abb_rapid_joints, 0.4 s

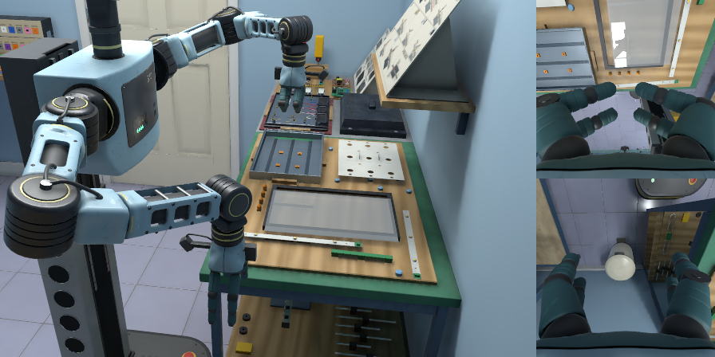R joints 82 77 -98 125 -101 78 139, 373 -291 114, 0 0 -100, 0 100 0, 112, tips 19 -66 131, 19 66 131, -19 66 131, -19 -66 131. L joints 111 59 -96 110 -76 97 -42, 440 239 299, 0 0 -100, -5 -100 0, 19, tips 19 18 109, 19 -18 109, -19 -18 109, -19 18 109. Torso joints 734. Base. Camera 537 -1028 777, -11 87 -47, 99 13 2
T_ROB_R: MoveAbsJ [81.6,77.0,-98.2,125.1,-101.1,77.8,139.4], vmax, fine, tool0;
T_ROB_R: g_MoveTo 111.7;
T_ROB_R: Set_thumb [18.6,-65.9,131.1];
T_ROB_R: Set_index [18.6,65.7,131.2];
T_ROB_R: Set_middle [-18.6,65.7,131.2];
T_ROB_R: Set_ring [-18.6,-65.7,131.2];
T_ROB_L: MoveAbsJ [110.5,58.8,-96.5,109.5,-76.3,97.0,-42.0], vmax, fine, tool0;
T_ROB_L: g_MoveTo 19.0;
T_ROB_L: Set_thumb [18.6,17.5,109.0];
T_ROB_L: Set_index [18.6,-17.6,109.2];
T_ROB_L: Set_middle [-18.6,-17.6,109.2];
T_ROB_L: Set_ring [-18.6,17.7,109.2];
Set_torso [733.7];
Set_base [0.0,0.0,0.0];

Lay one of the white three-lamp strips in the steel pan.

T_ROB_L: MoveAbsJ [100.1,61.1,-100.6,125.5,-87.2,85.7,-61.7], vmax, fine, tool0;
T_ROB_L: g_MoveTo 18.9;
T_ROB_L: Set_thumb [18.6,18.1,109.3];
T_ROB_L: Set_index [18.6,-17.2,109.4];
T_ROB_L: Set_middle [-18.6,-17.2,109.4];
T_ROB_L: Set_ring [-18.6,18.0,109.4];
Set_base [-0.1,0.0,0.0];
